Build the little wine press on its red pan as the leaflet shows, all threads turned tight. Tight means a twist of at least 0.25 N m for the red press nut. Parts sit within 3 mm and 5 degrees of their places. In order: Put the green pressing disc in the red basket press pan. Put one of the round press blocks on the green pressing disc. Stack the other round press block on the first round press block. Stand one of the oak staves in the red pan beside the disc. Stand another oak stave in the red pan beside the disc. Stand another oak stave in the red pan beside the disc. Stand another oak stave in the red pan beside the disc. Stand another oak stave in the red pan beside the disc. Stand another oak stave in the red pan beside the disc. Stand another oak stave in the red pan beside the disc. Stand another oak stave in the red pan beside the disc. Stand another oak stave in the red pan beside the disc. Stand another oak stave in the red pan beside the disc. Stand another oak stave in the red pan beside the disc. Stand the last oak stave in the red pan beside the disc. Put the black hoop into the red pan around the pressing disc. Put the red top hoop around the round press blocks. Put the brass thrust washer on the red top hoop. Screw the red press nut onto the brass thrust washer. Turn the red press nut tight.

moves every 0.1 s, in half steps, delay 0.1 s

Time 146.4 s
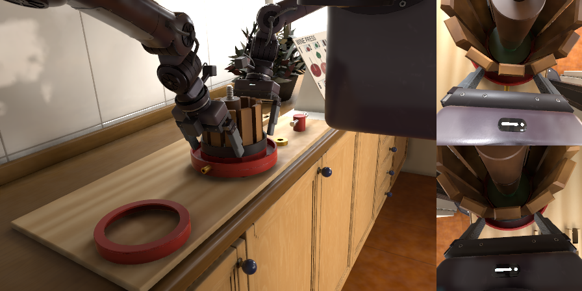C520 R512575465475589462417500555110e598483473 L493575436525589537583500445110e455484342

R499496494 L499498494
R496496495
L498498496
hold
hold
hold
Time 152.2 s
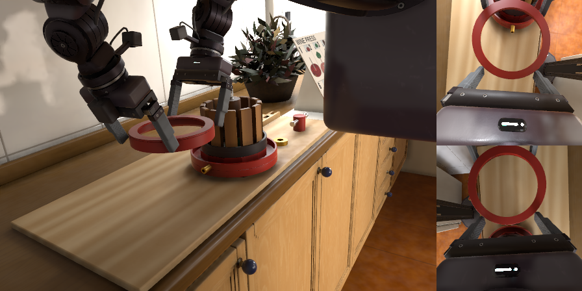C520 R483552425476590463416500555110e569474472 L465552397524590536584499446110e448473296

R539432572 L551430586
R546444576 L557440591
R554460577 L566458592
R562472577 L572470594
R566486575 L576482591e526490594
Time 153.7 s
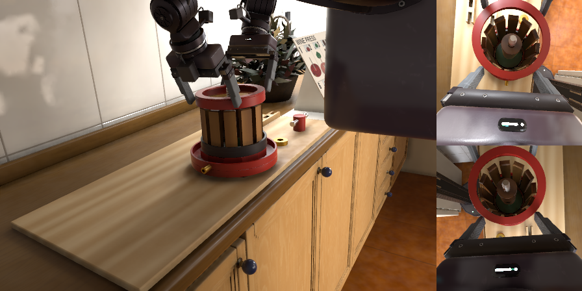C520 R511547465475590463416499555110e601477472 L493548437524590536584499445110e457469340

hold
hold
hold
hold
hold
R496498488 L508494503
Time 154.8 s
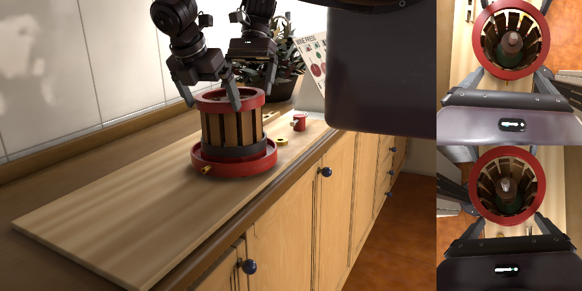C520 R511550464475590463417499555110e601478472 L493551437524590536584499445110e456471340

R503514499 L502512497
R508500506 L498498489
R507496504 L496494485
hold
R502498497
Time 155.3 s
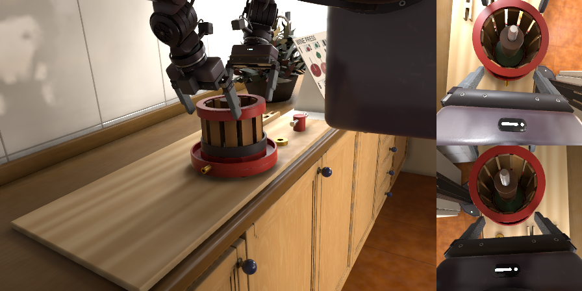C520 R512553466475589462417500555110e602479472 L493553435525589537584500445110e455472339

hold
R501498498
hold
L500498493
R499496494
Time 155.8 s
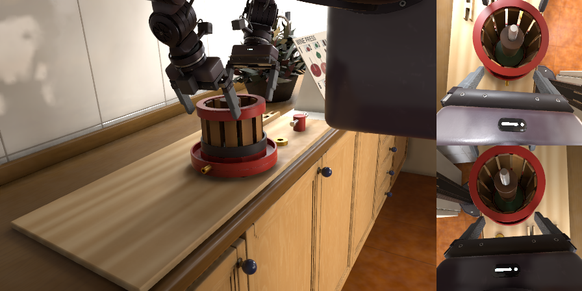C520 R512553466475589462417500555110e602479472 L492553435525589537583500445110e455472339

L499498494
R501498496
hold
hold
R512482511501502498500 L489480481
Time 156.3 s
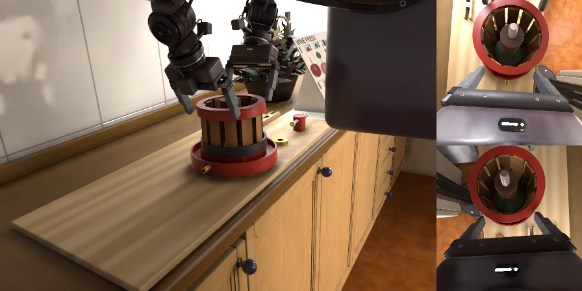C520 R512553465475589462417500555110e601479472 L492553435525589537583500445110e455472338

R524474525502510497500e511490495 L473464458
R533504527510532492500 L451464429
R540546519518554483460 L434474408
R545570515521566476460 L423480399
R547578517520572473460 L419486398e489490397
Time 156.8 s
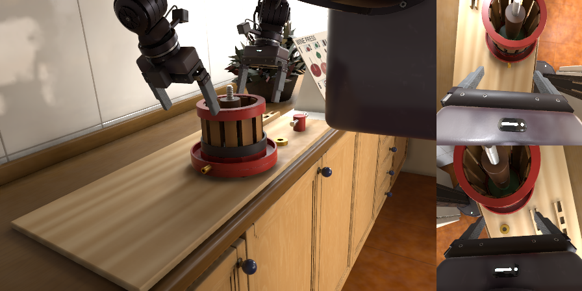C520 R520558472475594478437501577110e609481470 L480546419525589538584500445110e450469322

R547578517514572471460 L419488401
R546572514512566472472 L419488401
R541558511508556474500 L421488399
R533544505503544481500 L422486400
R525532502502532487500 L429486407
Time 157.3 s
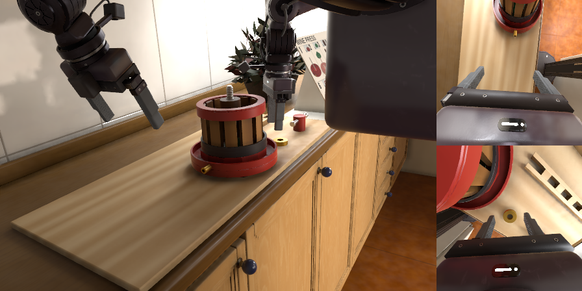C520 R532577476494600499492501600064e606484471 L457543391525589538584500445110e450468293

R517520499501522491500 L439490421
R510510499501510496500 L455492441e512496467
R503502499499502497500 L471494461
L486496481
hold
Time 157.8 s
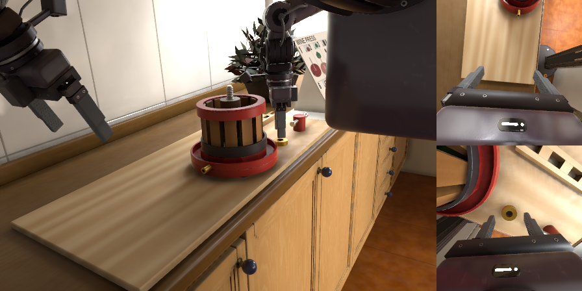C520 R534581476500600500506500600064e603484472 L444540375525589538583500445110e454469278

L501500498
hold
hold
hold
R502522497
R505542496500500500467e485516504
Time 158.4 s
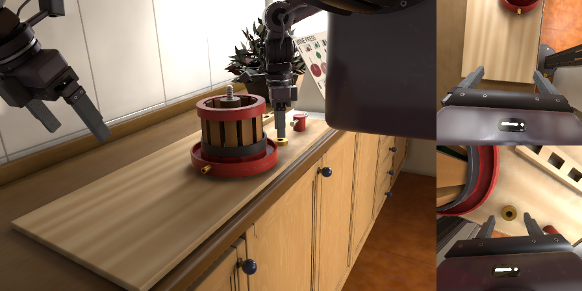C520 R534583476500600500506500600064e602484472 L444540375525589538583500445110e454469278

R504534498e488516504
R501516498 L501498498
hold
R502500497
hold
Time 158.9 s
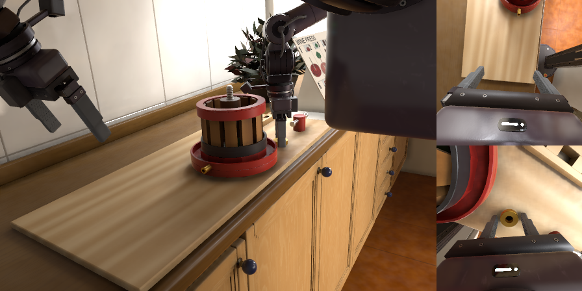C520 R535588476500600499506501600040e601486473 L444540375525589537583500445110e454469278

hold
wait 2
R499468497
R496436495
R486408486
R477392477
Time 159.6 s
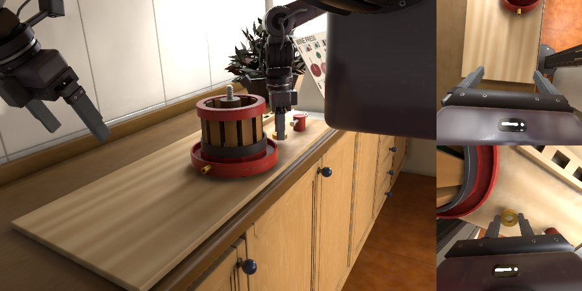C520 R534581476500600500506500600039e603485472 L444540375525589537583500445110e454469278

R472394474
R472404474e473450501
R470404473e467424495
R467396473e463410487
R454404460e449410483
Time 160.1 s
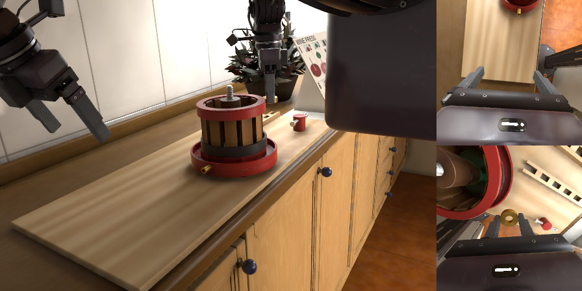C520 R526554470500600499506501600039e599474472 L444540375525589537583500445110e454469278

R436424445e428414478
R423452435e413432478
R419478434500500500500e408454480
R431500445
R455512463
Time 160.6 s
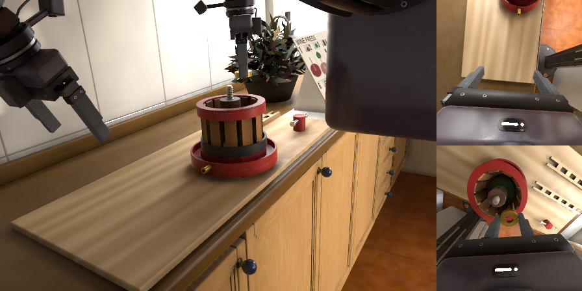C520 R509537456501600500506500600039e580454466 L444540375525589538584500445110e454469278

R482512481
R497506493
hold
hold
hold
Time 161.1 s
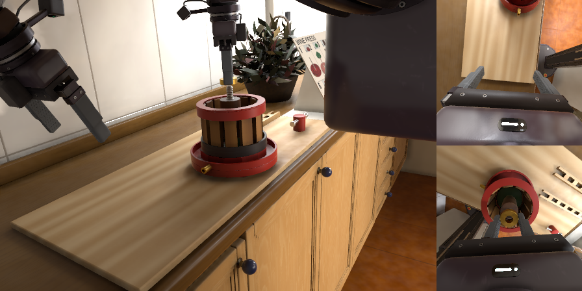C520 R502539450500600500506500600039e573453465 L444540375525589538583500445110e454469278

hold
R503498499
R504498501
hold
hold
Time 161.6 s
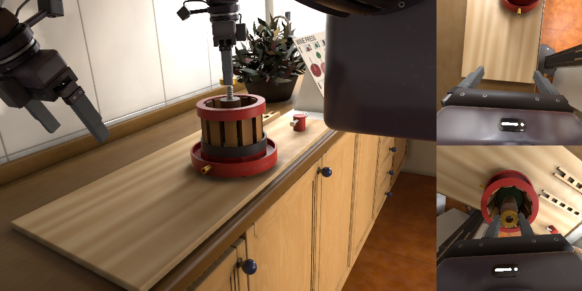C520 R502539451500600500506500600039e573453465 L443540375525589538583500445110e454469278

hold
R504508498
R504518498
R504524498
R503526499
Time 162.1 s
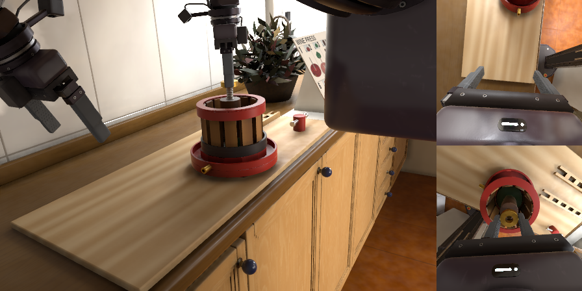C520 R502542450501600500506500600039e573454466 L443540375525589538584500445110e454469278

R503528499
R501524498502500501517
R501516498
R503508499
hold
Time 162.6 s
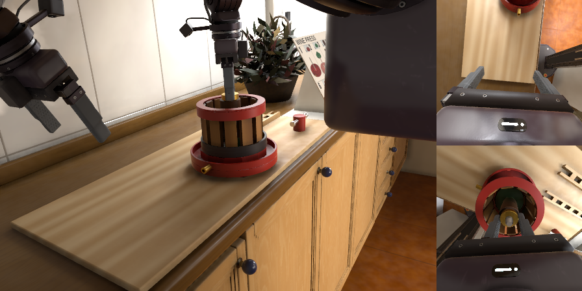C520 R502548450500600500506500600039e571457467 L444540375525589538583500445110e454469278

hold
hold
hold
hold
hold
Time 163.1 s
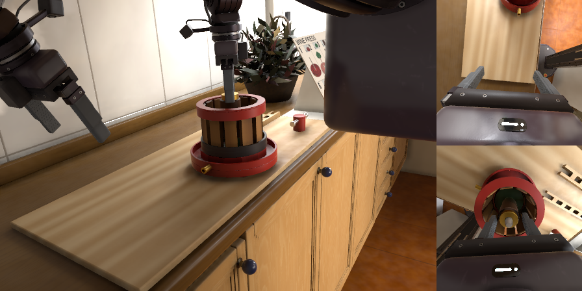C520 R502549451500600500506500600056e571457467 L443540375525589537583500445110e454469278

hold
R503470499
R512448503500496500504
R547460519500482500500e550488500
R586492540500468500500e583510509
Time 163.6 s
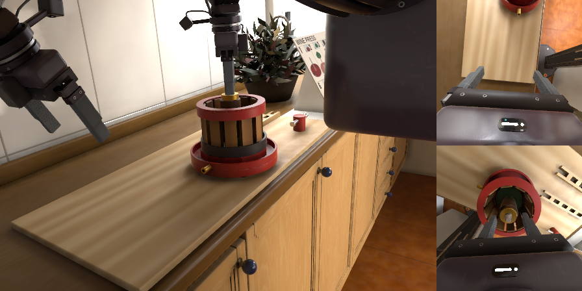C520 R504542451500600500503500600056e578455467 L443540375525589538583500445110e454469278

R597522560500458500500e591534515
R592546575500454500500e582548514
R579558584498454499500e570552510
R571560588500454500500e562552505
R568560589501454498500e557564504
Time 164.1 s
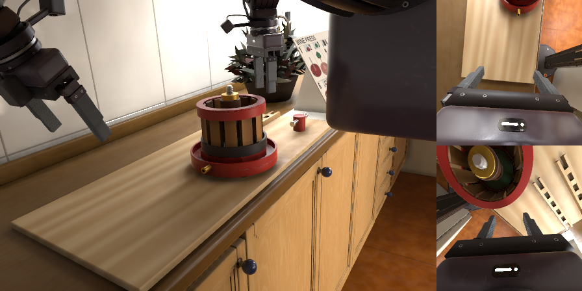C520 R526550468500600499467500595060e598465469 L444540375525589538583500445110e454469278

R568558586501454498500e551574503
R571558585500454500500e543568497
R569556584502456501500e533548493
R561550574503460499500e519532496
R548540561503468499500e508520498
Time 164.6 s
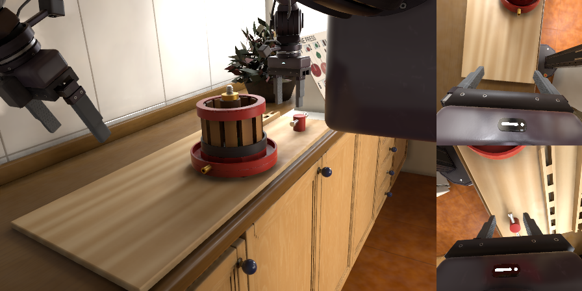C520 R545567492499600499431501572060e613483469 L444540375525589538584500445110e454469278

R535530545503476499500
R522516529503484499500
R511506512500492500500
R504500501500498500500
hold
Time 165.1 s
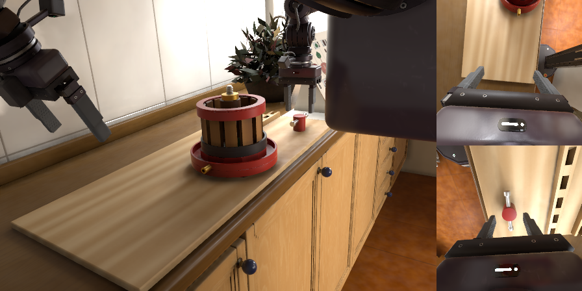C520 R553575503500600499418500557060e615486468 L444540375525589537583500445110e454469278

hold
R499498497
hold
R499506497
R501520496
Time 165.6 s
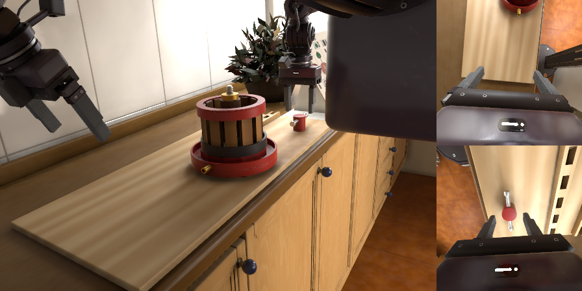C520 R553575503500600500418500557060e615486468 L444540375525589537583500445110e454469278

R501528496
R499530497
R498526496502500501467
R499516497
R499508497
